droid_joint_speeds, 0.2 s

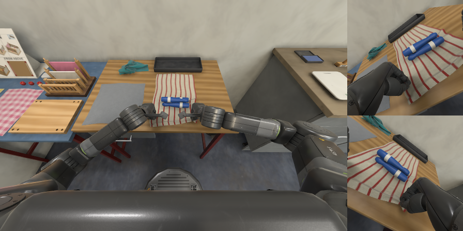R joints 54 42 -76 126 -160 83 -99, 413 -103 832, 5 9 -99, 100 0 5, 0, tips 15 39 125, 21 49 125, 4 48 125, -12 46 121, -27 49 109. L joints 29 32 -48 127 12 -90 58, 413 107 831, 5 -9 -100, -100 0 -5, 0, tips 15 -45 124, 22 -51 126, 4 -46 125, -13 -47 122, -27 -49 109. Torso joints 281. Base. Head 0 54. Camera 88 0 1358, 54 0 -84, 0 -100 0

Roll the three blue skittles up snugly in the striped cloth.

[0.02, 0.00, 0.01, 0.01, 0.02, 0.01, -0.01, 1.00, 0.000, 0.000, 0.000, 0.000, 0.000, 0.000, 0.000, 0.000, 0.000, 0.000, 0.000, 0.000, 0.000, 0.000, 0.000, 0.02, -0.01, 0.01, 0.00, 0.02, -0.02, -0.01, 0.99, 0.000, 0.000, 0.000, 0.000, 0.000, 0.000, 0.000, 0.000, 0.000, 0.000, 0.000, 0.000, 0.000, 0.000, 0.000, 0.000, 0.000, 0.000, 0.00, 0.00, 0.00]
